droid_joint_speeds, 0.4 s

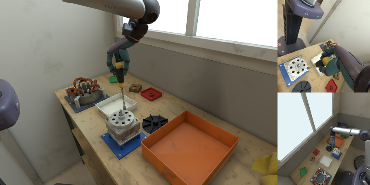R joints 47 51 40 68 -3 96 -132, 506 -158 1121, 0 0 -100, -50 86 0, 24, tips 15 28 124, 25 65 125, 6 69 125, -9 40 59, -21 40 53. Torso joints 800. Base. Camera 221 -652 1360, 51 69 -51, 78 -62 -5

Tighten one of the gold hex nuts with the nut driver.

[0.28, -0.29, -0.10, 0.45, 0.52, -0.76, 0.76, 0.90, -0.001, 0.005, -0.003, -0.002, -0.003, 0.000, 0.001, -0.003, 0.000, -0.002, 0.004, -0.005, -0.001, 0.004, -0.005, 0.000, 0.000, 0.000, 0.000]
